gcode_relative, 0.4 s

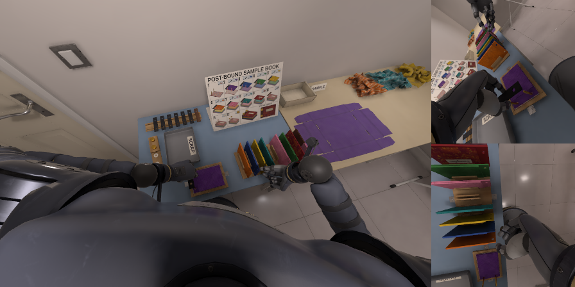R 318 -141 164, 19 73 -66, -14 -64 -75, 15, tips 15 32 124, 23 62 125, 6 62 126, -9 41 66, -22 39 59. L 235 160 116, 15 7 -99, -46 89 -1, 9, tips 15 -30 124, 15 -66 126, 7 -44 67, -10 -41 60, -21 -40 54. Base. Head 13 63. Camera 112 14 736, 44 11 -89, 23 -97 0

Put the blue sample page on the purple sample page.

T1 G91 G1 X50.0 Y21.3 Z20.7 A-13.5 B2.2 C10.4 S15.5
T2 G91 G1 X-0.2 Y-5.5 Z-4.3 A0.0 B0.0 C0.0 S0.0
